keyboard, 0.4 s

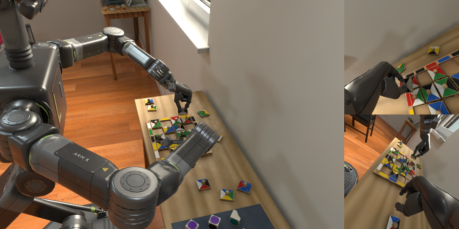R 60 710 704, 0 100 0, -7 0 100, 11, tips 15 29 124, 15 66 126, 6 44 74, -10 42 64, -22 39 60. L 40 700 1020, 0 100 0, -93 0 -37, 1, tips 15 -36 125, 16 -58 126, 6 -45 64, -10 -41 58, -22 -41 53. Base. Camera 781, -1 58 81, 100 1 0

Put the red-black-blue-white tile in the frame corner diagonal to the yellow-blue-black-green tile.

R> d33 f11 s44 q7 ring 0 -1 1 L> d22 f15 s41 q7 x1
